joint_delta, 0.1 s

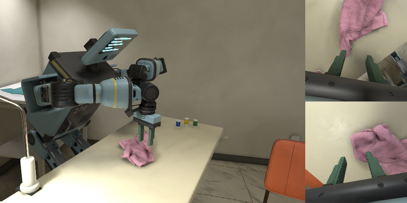R joints 142 31 -100 79 -76 91 -29, 612 -197 870, 0 1 -100, -97 26 1, 45. L joints 146 14 -91 100 109 -90 32, 448 -4 906, 1 0 -100, -82 -58 -1, 45. Torso joints 255. Base. Camera 1062 -1034 1303, -44 86 -27, 88 47 5

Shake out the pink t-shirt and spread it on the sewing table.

R494501498505496493503500 L500500500500500500500500 B500500500
